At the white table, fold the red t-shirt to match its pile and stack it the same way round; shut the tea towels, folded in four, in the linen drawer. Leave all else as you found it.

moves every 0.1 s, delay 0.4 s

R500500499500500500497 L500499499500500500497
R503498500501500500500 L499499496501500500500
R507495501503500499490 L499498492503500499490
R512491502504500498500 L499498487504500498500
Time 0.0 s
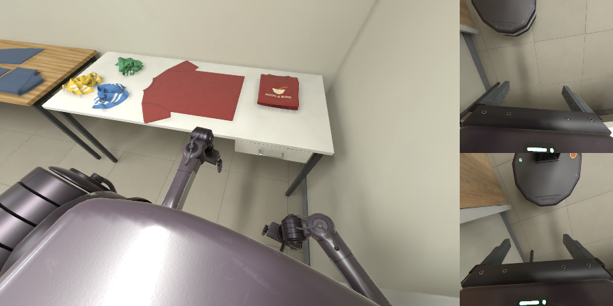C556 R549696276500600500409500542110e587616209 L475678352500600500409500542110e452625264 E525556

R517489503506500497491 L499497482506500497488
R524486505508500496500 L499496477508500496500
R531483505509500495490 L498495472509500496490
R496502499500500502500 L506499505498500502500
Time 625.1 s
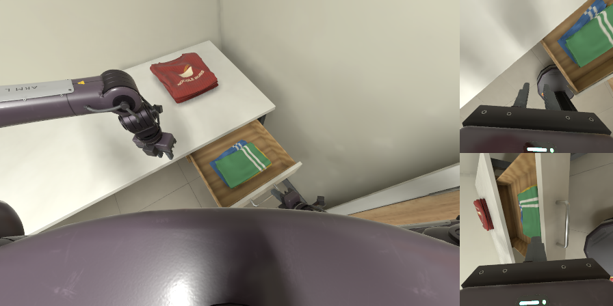C562 R544674299458562566533578447000e624576256 L442639322500600500598500482029e384544285 E500562

R499502500
R499506500
R499510500
R498514501
R498518502
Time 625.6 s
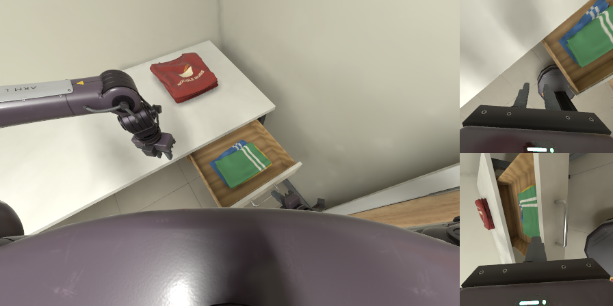C562 R544674298458562566533578447000e624576256 L442639322499600500598501482029e384544285 E500562

R498520503
R497520504
R497519504
R496516505
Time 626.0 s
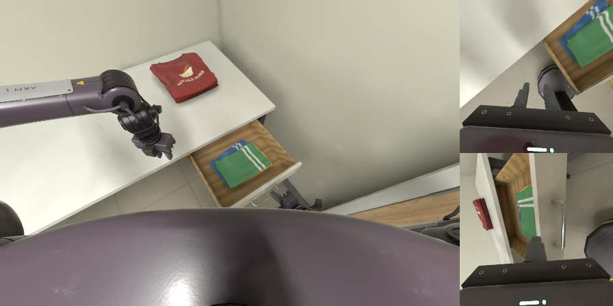C562 R544679299458562566533578447000e622580257 L442639322499600500598501482029e384544285 E500562

R495513506
R496509506
R497506504
R496503504
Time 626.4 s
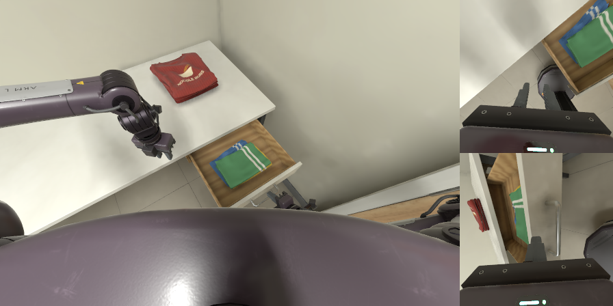C562 R543688301457562566533579448000e618586259 L442639322499600500598501482029e384544285 E500562

R495501506
R494500509
R493499511
R489499517e493503511 L500500499
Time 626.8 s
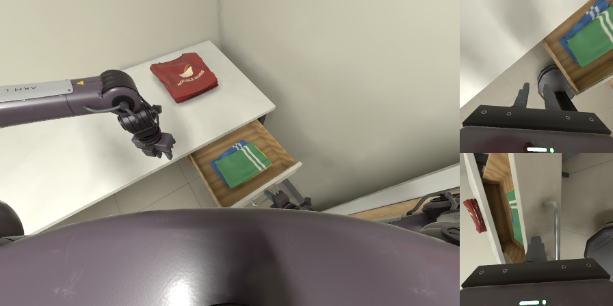C562 R541692304458562566533579447000e615590261 L442639321499600500598501482029e384544285 E500562

R487500521
R485500524
R485500524501500500500
R484499526
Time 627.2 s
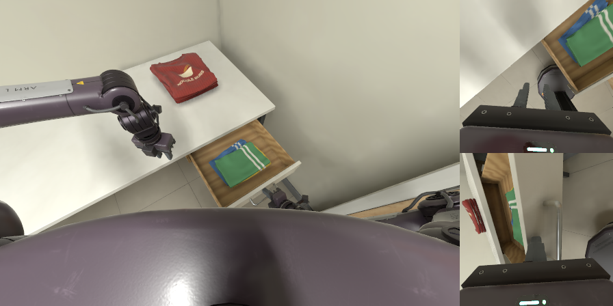C562 R539693307458562566533578447000e614590263 L442639322499600500598501482029e384544286 E500562

R482499528
R481499530
R481499530
R481500529e485504517
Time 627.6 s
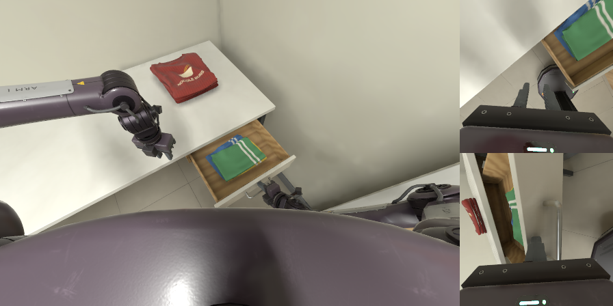C562 R533693315458562566533578447000e611592267 L442639322499600500598501482029e384544285 E500562

R482500529
R482499529
R482499529
R481499530
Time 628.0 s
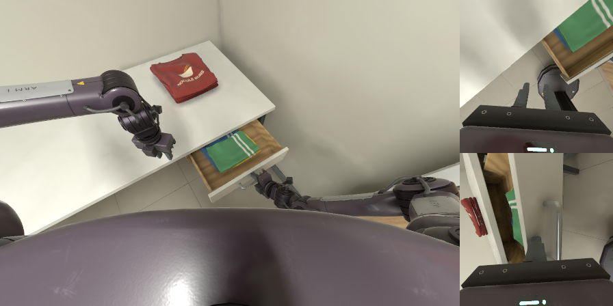C562 R526693327458562566533578447000e606594272 L442639322499600500598501482029e384544285 E500562

R481499530
R482499529
R482499528
R482499528
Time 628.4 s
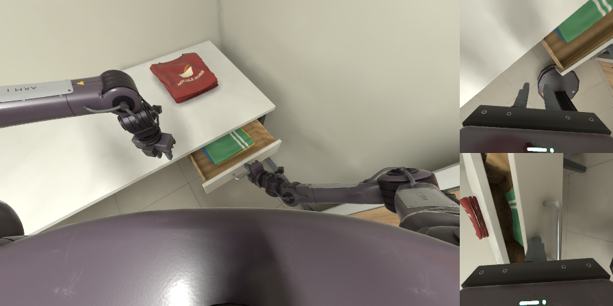C562 R519693338458562566533578447000e600596278 L442639322499600500598501482029e384544285 E500562

R483499527
R484499526e477502513
R484499525e476501513
R485500524
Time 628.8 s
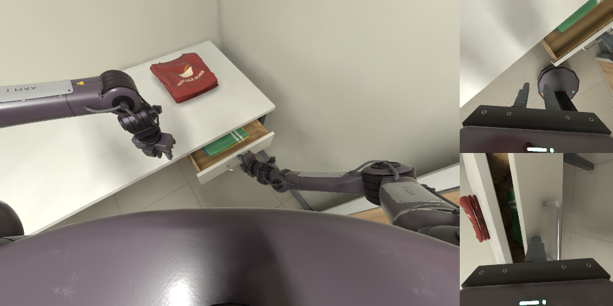C562 R511693350458562566533578447000e592598283 L442639321499600500598501482029e384544285 E500562

R487500521
R488500519
R489499517
R491499515
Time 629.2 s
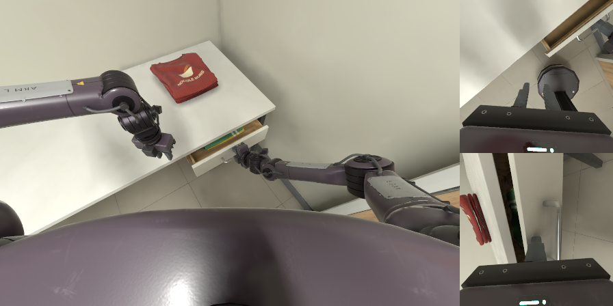C562 R504693361458562566533578447000e584599288 L442639321499600500598501482029e384544285 E500562

R492499513
R493499512
R493499511
R494499510
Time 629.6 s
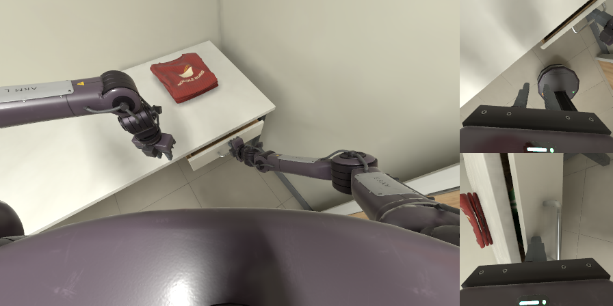C562 R499693369458562566533579447000e576600290 L442640321499600500598501482029e384544285 E500562

R495499508
R495500507
R496500507
R496500506
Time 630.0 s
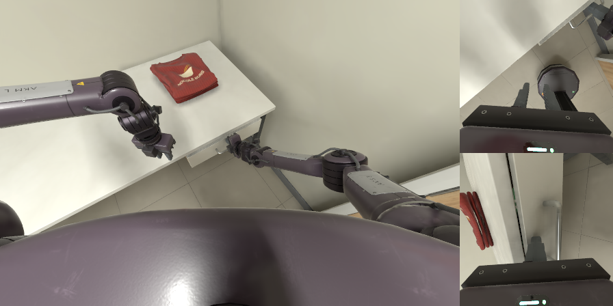C562 R497693374458562566533578447000e571600292 L442639321499600500598501482029e384544285 E500562

R496500506
R496500507
hold
hold
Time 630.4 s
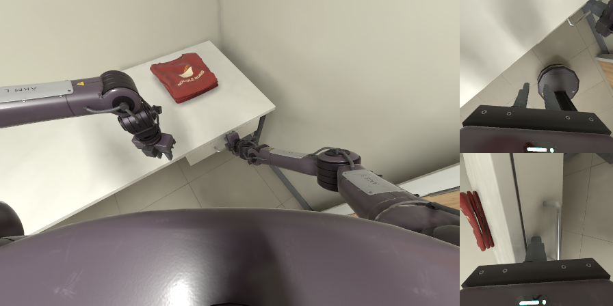C562 R495693376458562566533579448000e568600292 L442639321499600500598501482029e384544285 E500562

R499498503
R502496498500500500510
R506493490500500500508
R512490482501500500512
